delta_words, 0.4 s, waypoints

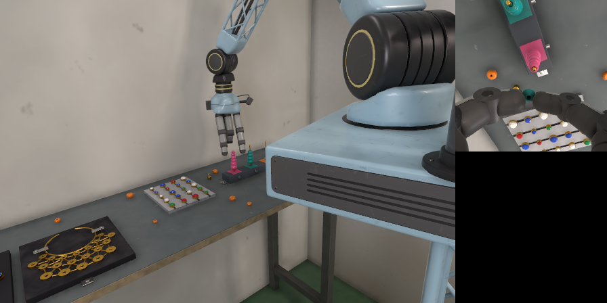R -23 307 1048, -1 100 0, 22 1 -98, 7, tips 0 -18 158, 30 99 175, 0 12 160, -30 99 175. Base. Camera 457, -2 31 95, 100 7 0

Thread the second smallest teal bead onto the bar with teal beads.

R right 73 up 7 away 41 cw 8 close 7t500504498i500501500m500494497r500501500 B500500500
